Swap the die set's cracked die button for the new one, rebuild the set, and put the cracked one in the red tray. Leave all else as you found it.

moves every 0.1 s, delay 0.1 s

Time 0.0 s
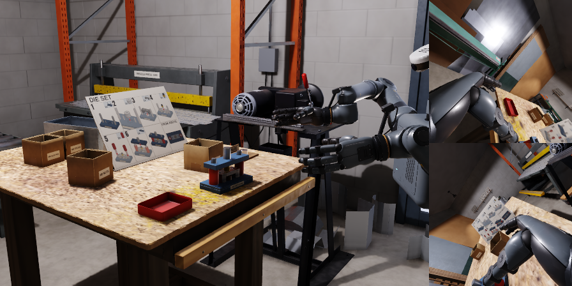C514 R565574642413506452452512587096t517487622i529606624m506607625r482607621e675561708 L563572518427516566565489575096t517513622i529394624m506393625r482393621e668620465

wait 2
Rr501490501
Rr504458495
Rr505436468
Rr504446448
Rr501474452
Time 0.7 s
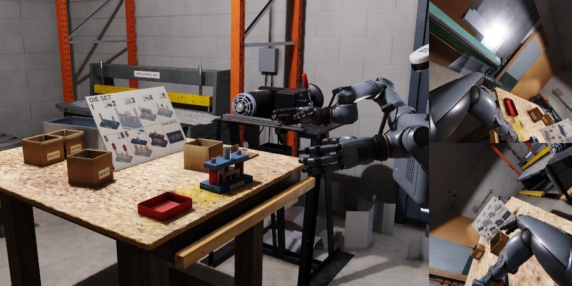C514 R565574642413506452452512587096t517487622i529606624m506607625r487553606e675561708 L563572518427516566565489575096t517513622i529394624m506393625r482393621e668620465

hold
Rr500500492
Rr500500497
R500499500 L500499500
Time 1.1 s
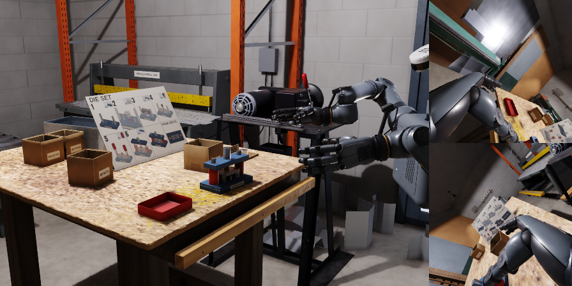C514 R565574642413506452452512587096t517487622i529606624m506607625r487540568e675561708 L563572518427516566565489575096t517513622i529394624m506393625r482393621e668620465

R500495500e500495500 L500495500e500495500
R500490500e500489500 L500490500e500490500
R500485500e500484500 L500485500e501485500
R500481500e500482500 L500481500e500481500
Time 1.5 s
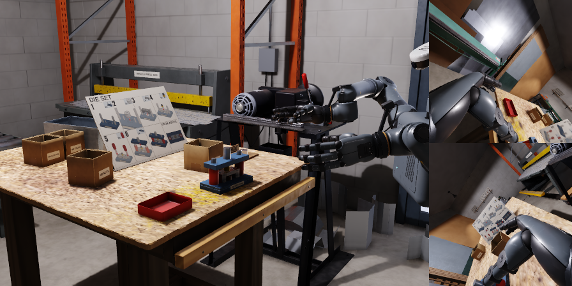C514 R565571642413506452452512587096t517487622i529606624m506607625r487540567e675557708 L563568518427516566565489575096t517513622i529394624m506393625r482393621e668616465

R500477500e501480500 L500477500e498478499
R500475500e501481500 L500475500e497477498
R500478500e501481500 L500478500e498479499
R500480500e500481500 L500480500e500481500
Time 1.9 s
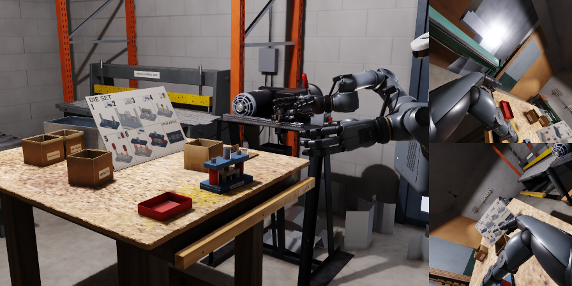C514 R565560642413506452452512587096t517487622i529606624m506607625r487540566e675548708 L563558518427516566565489575096t517513622i529394624m506393625r482393621e667606464

R500481500e500481500 L500480500e500481501
R500479500e500480500 L500480500e500480500
R500481501e501480500 L500481500e501481500
R501480500e500481500 L501480500e501480500
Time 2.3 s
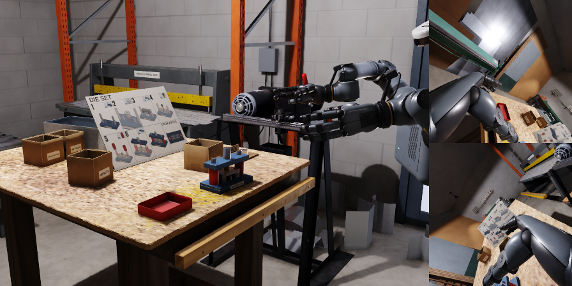C514 R565552642413506452452512587096t517487622i529606624m506607625r487540566e675539708 L563549518427516566565489575096t517513622i529394624m506393625r482393621e667597464

R501480500e500480500 L501480500e501481501
R500480500e500479500 L500480500e500480501
R500480500e500479500 L500479500e500479500
R500479500e500479500 L500480500e501479500
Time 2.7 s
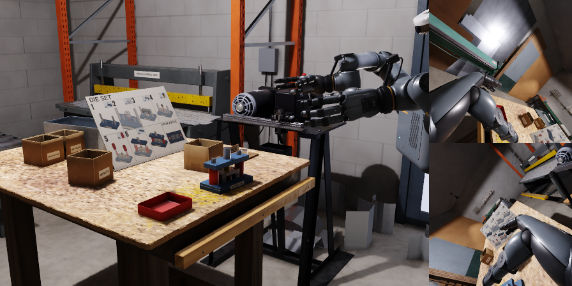C514 R566543642413506452452512587096t517487622i529606623m506607625r487540566e675530708 L563540518427516566565489575096t517513622i529394624m506393625r482393621e667588464

R500479500e500479500 L500480500e501480500
R500479500e500479500 L500479500e500480500
R500480500e500479500 L500479500e500479500
R500479500e500479500 L500479500e500479500
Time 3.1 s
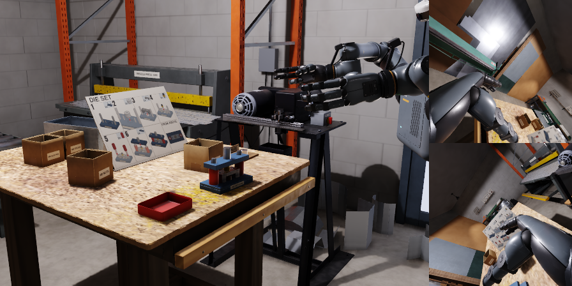C514 R566533642413506452452512587096t517487622i529606624m506607625r487540566e675521708 L563531518427516566565489575096t517513622i529394624m506393625r482393621e667579464

R500480500e500479500 L500480500e500480500
R500480500e500480500 L500480500e500480500
R500480500e500481500 L500480500e500480500
R500480500e500481500 L500480500e500481500
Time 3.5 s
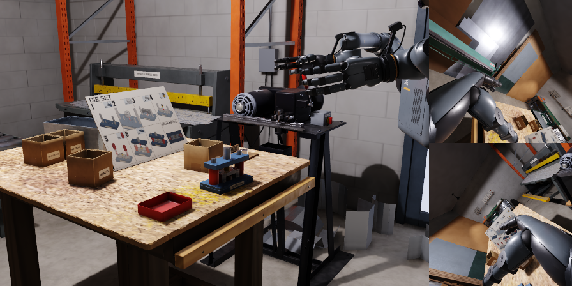C514 R565524642413506451452512587096t517487622i529606623m506607625r487540566e675512708 L563522518427516566565489575096t517513622i529394624m506393625r482393621e667570464

R500481500e500481500 L500481500e500481500
R500482500e500481500 L500483500e502482501
R500486500e499480500 L500487500e505485503
R500492500e499485500 L500492500e504490503
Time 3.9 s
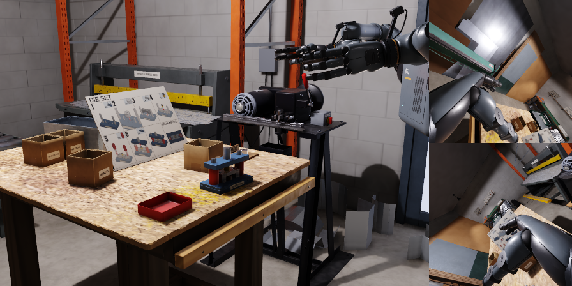C514 R565516642413506452452512587096t517487622i529606623m506607625r487540566e675504708 L563514518427516566565489575096t517513622i529394624m506393625r482393621e668562465

R500497500
hold
hold
R500499500 L500498500
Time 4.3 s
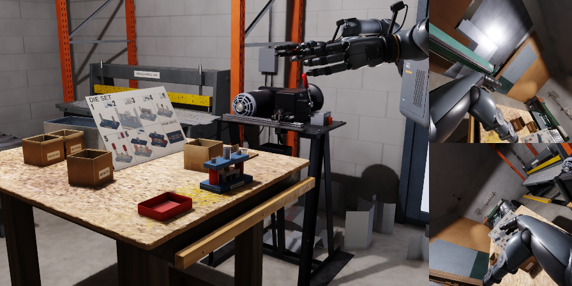C514 R565515642413506452452512587096t517487622i529606623m506607625r487540566e675502708 L563513518427516566565489575096t517513622i529394624m506393625r482393621e668562465

hold
B501500499
B509500495
B524500487
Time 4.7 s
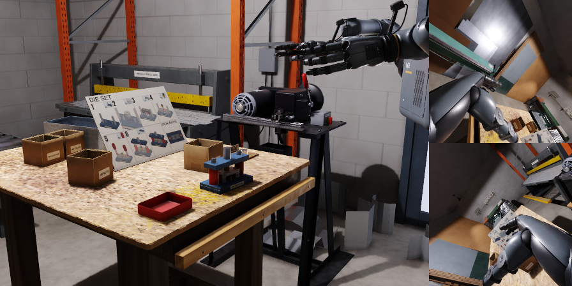C514 R565515642413506452453512587096t517487622i529606624m506607625r487540566e674502708 L563513518427516566565489575096t517513622i529394624m506393625r482393621e666562465

B538499479
B548499474
R491503503 L490503503 B551499473
B548499475
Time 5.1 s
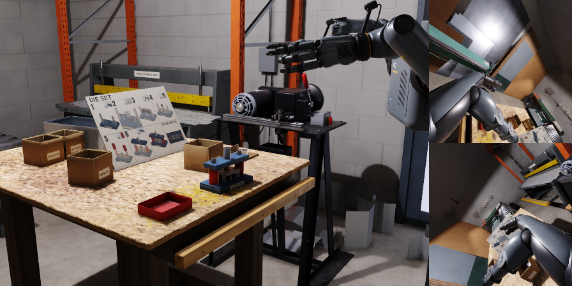C514 R552515652410506457458512590096t517487622i529606624m506607625r487540566e664502711 L541513528431516571570489571096t517513622i529394624m506393625r482393621e639561469

B538499479
B523500488
R508497498
L508497497
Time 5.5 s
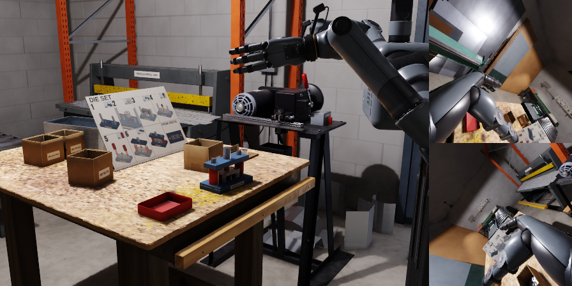C514 R540516662408506462463513592096t517487622i529606623m506607625r487540566e658502713 L523513539435517574574489567096t517513622i529394624m506393625r482393621e622561473

L506498497
hold
hold
hold
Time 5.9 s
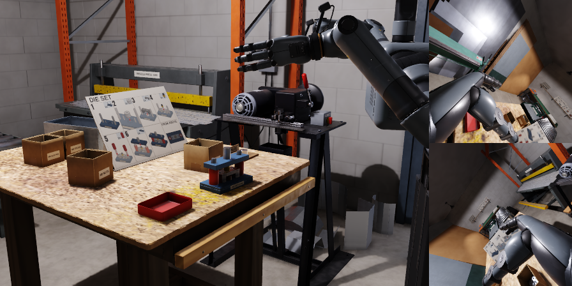C514 R542515660408506462463512592096t517487622i529606623m506607625r487540566e658502713 L526513537435516574573489567096t517513622i529394624m506393625r482393621e623561472

R500500500
hold
hold
hold
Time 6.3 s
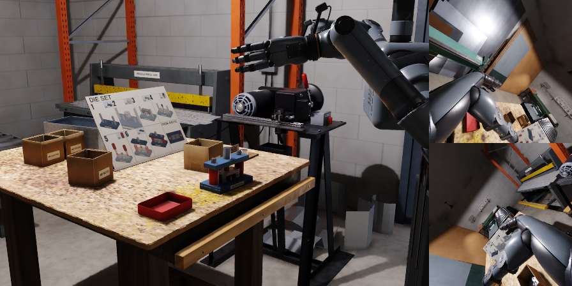C514 R542515660408506462463512592096t517487622i529606623m506607625r487540566e658502713 L525513537435516574573489567096t517513622i529394624m506393625r482393621e623561472

hold
R499503500498499499500
R500507499493498498500
R502512497488497496500
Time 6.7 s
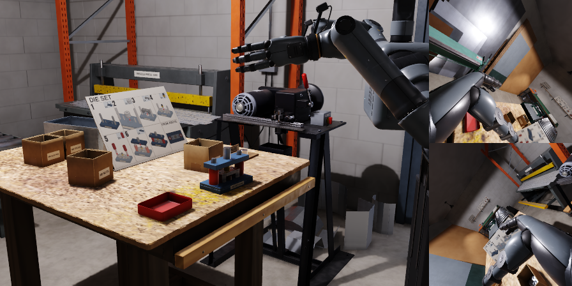C514 R542516660408506461462515591096t517487622i529606623m506607625r487540566e659503713 L525513537435516574573489567096t517513622i529394624m506393625r482393621e623561473

R503516494483496494500
R504518491477494492500
R504519487470492492500e509519505
R505517483464492492500e508522506
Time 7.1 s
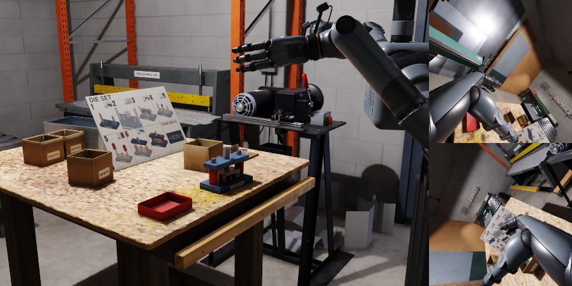C514 R543523657412501453459545579096t517487622i529606623m506607625r487540566e661508714 L525513537435516574573489567096t517513622i529394623m506393625r482393621e623561473

R507511478458491492500e508524505
R507503475451490492500e508528505
R507493474445490493500e505531503
R505481477440491494500e503533503
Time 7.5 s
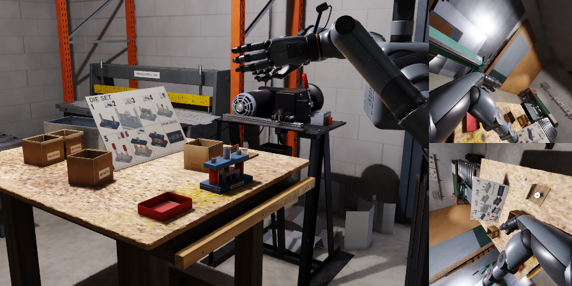C514 R546525646418476449459588525096t517487622i529606623m506607625r487540566e664519716 L525513537435516574573489567096t517513622i529394624m506393625r482393621e623561473

R502470484435492495500e500536503
R499462495431494496500e498537502
R495460509427496495500e494538500
R489465523426497494500e488541498
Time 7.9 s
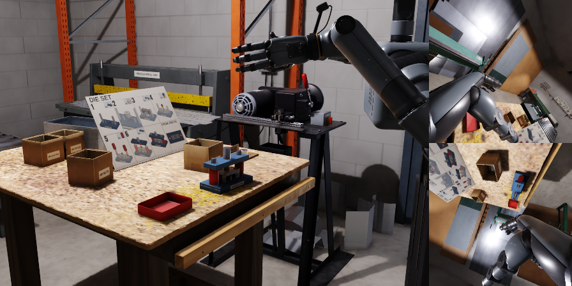C514 R547510644418445483468568435096t517487622i529606623m506607625r487540566e663534717 L525513537435516574573489567096t517513622i529394624m506393625r482393621e623561473

R483475534426498494500e485544497
R476492544427501491500e481544494
R472510545429502488500e479541492
R468530540433504485500
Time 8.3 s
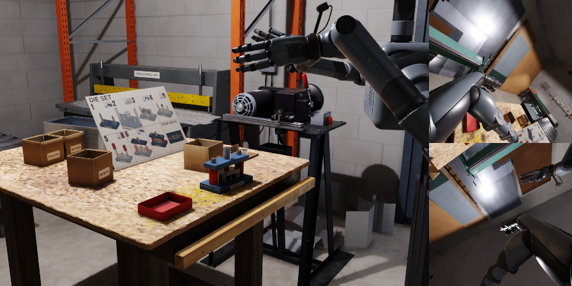C514 R538503662412469536472474408096t517487622i529606623m506607625r487540566e656550715 L525513537435516574573489567096t517513622i529394624m506393625r482393621e623561473

R467548530437505482500
R470562516443505479500e474530487
R474571501450506477500e474525488
R480574488457506475500e474520488
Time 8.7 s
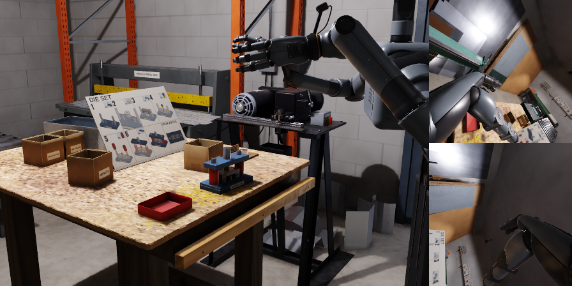C514 R524528673415534541450422463096t517487622i529606623m506607625r487540566e645563710 L525513537435516574573489567096t517513622i529394624m506393625r482393621e623561472

R487572477464505475500e476516489
R495565470471504475500e478513489
R501557468477503477500e480511490
R504548470482502480500e483508491
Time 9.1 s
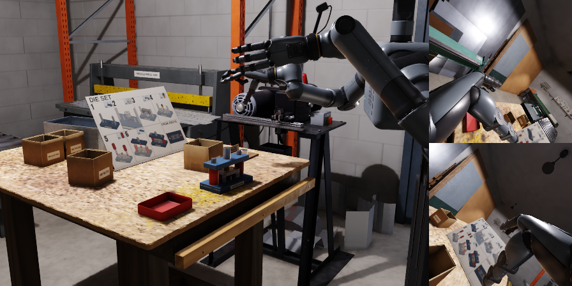C514 R520560662439578516422438505096t517487622i529606623m506607625r487540566e635570705 L525513537435516574573489567096t517513622i529394624m506393625r482393621e623561473

R506538474487501483500e486506493
R506527480492500487500e490504495
R505516487495500492500e493502496
R503507494498500496500
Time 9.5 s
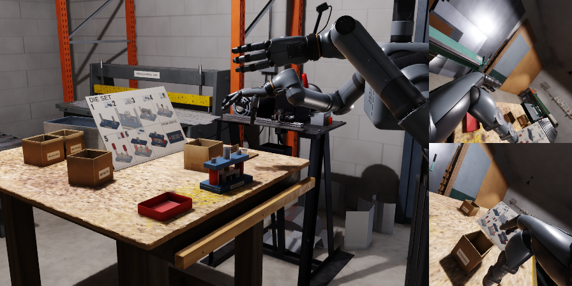C514 R523576651459591502410459516096t517487622i529606623m506607625r487540566e630572702 L525513537435516574573489567096t517513622i529394624m506393625r482393621e623561472

hold
hold
hold
hold
L499504503497502500500
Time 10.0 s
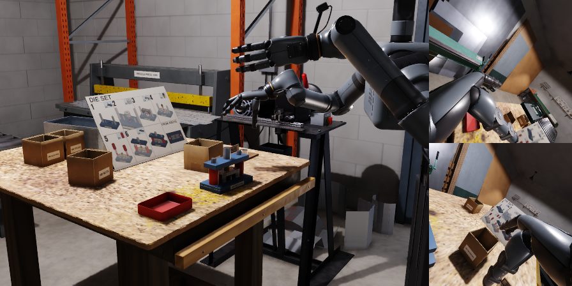C514 R524577650461592501409461516096t517487622i529606623m506607625r487540566e630572702 L525513537435516574573489567096t517513622i529394624m506393625r482393621e623561473

L498508507494505500500
L498512511491508501500
L497515513488510501500
L496516514487511501500
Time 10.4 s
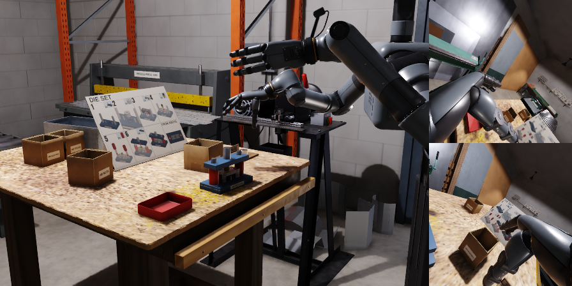C514 R524577650461592501409461516096t517487622i529606623m506607625r487540566e630572702 L524518542443526578581498559096t517513622i529394623m506393625r482393621e624560472

L496517515487511501500
L496517516486511500500
L497517516486511500500
L497516516487512501500
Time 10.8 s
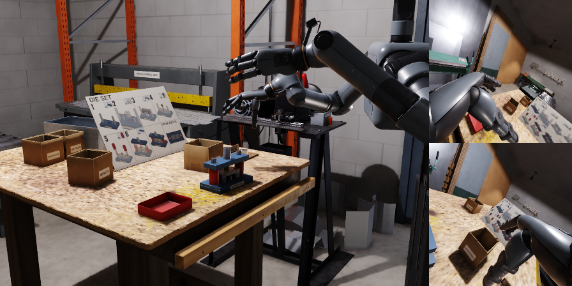C514 R524577650461592501409461516096t517487622i529606623m506607625r487540566e630572702 L523526549456542580589510544096t517513622i529394623m506393625r482393621e623555470

L496517515487512501500
L496517515487511501500
L497516516487511501500
L497516517487511501500
